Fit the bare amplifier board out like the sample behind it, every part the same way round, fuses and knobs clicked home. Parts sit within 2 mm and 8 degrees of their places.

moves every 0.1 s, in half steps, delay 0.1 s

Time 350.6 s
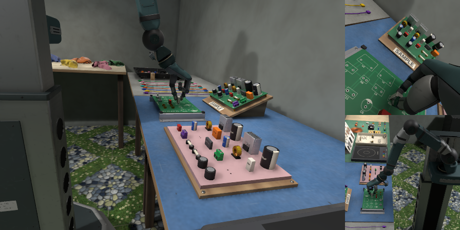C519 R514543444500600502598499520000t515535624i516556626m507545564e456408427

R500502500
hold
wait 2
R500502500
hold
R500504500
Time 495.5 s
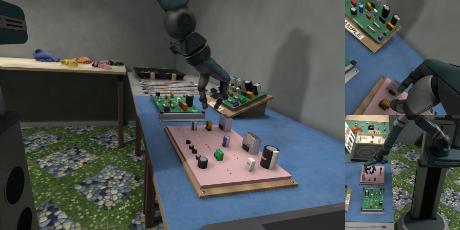C519 R535534390502600503598498521008t516530624i516564626m506543574e466405369

R501546497
R499544498
R499532498
R500520500
R500510500
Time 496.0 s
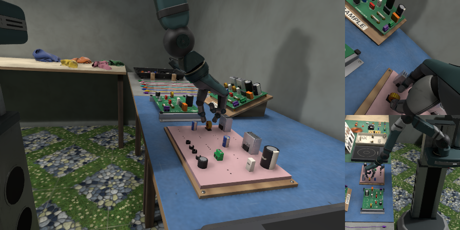C519 R535544390501600502598498521008t516530624i516564626m506543574e471412370

hold
hold
hold
Rt500504500i500495500
hold
Ri500494500
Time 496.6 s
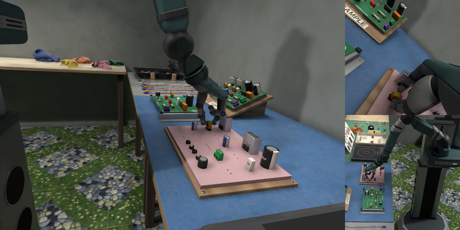C519 R535546390502600502598498521004t516532624i516561626m506543574e471414370

Rt499504500i500494500
Ri500494500
Rt499500500i500498499
Rt501503499i501495498m500500499
Rt501508497i502491496m500500497
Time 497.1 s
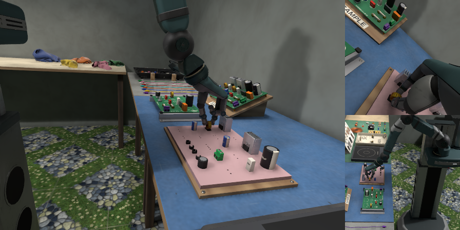C519 R535546390502600502598498521001t515533625i516557626m506543574e471413370

Ri501492497
Rm500500497
R500496500m500500497
R500488500m500500497
R500476500m500500497
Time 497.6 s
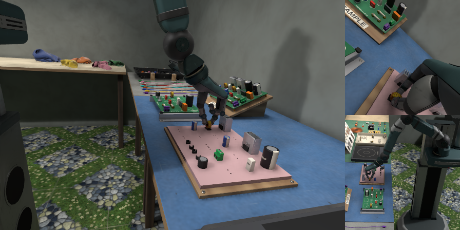C519 R535545390502600502598498521000t515534624i516556625m506543569e471413370

R500464500
R500450500m500500497
R498438501
R494440500
R484454503m500500497
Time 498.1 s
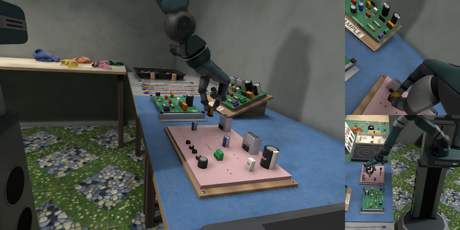C519 R535533390502600503598498521000t515534624i516556625m506544566e466405369

R480472504
R480488504500498500500
R486498502t501508498m500501498
hold
hold
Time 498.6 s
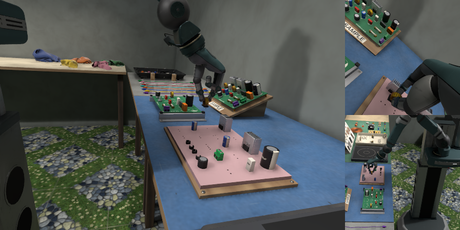C519 R530528390502600503598498522001t515534624i516556625m506544563e461399368

hold
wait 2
B506500500
B517500500
B531500499
B542500498
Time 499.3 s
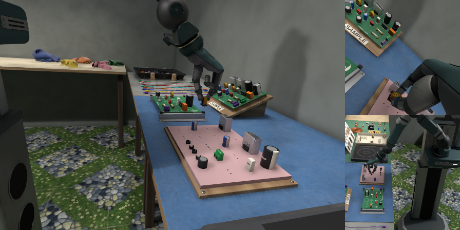C519 R529528394502600503598498522001t516535624i516556625m506545562e460399371

B552500497
B559500497
B563500497
B566500497
B565500497
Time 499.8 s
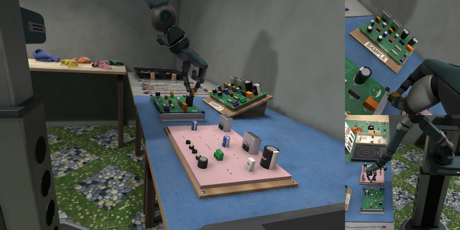C519 R522528422502600503598498521001t516535624i516556625m506545562e454399397

B563500497
B557500497
B549500497
R499498498 B539500498
B528500499
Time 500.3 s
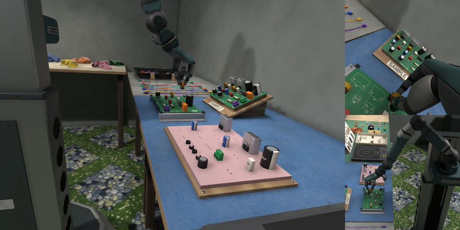C519 R516528450502600503598498520001t516535624i516556625m506545562e447399427

B515500499
hold
R501500497
hold
hold
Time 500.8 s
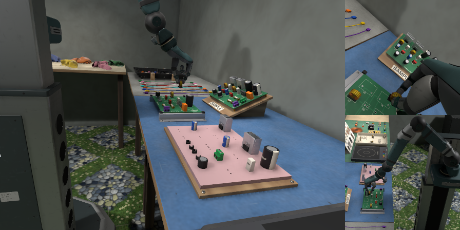C519 R515528455502600503598498520001t516535624i516556625m506545562e445399434

hold
hold
hold
R494500496
R487502492499500503500
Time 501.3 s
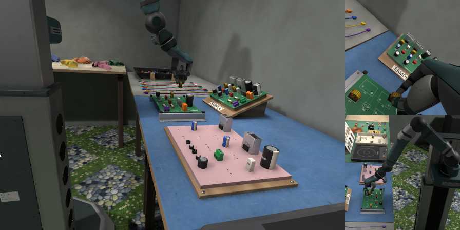C519 R514528455502600503598498520001t516535624i516556625m506545562e445399435

R484518489
R486536490497500503500
R492550494
R499550496
R499538498500500500500
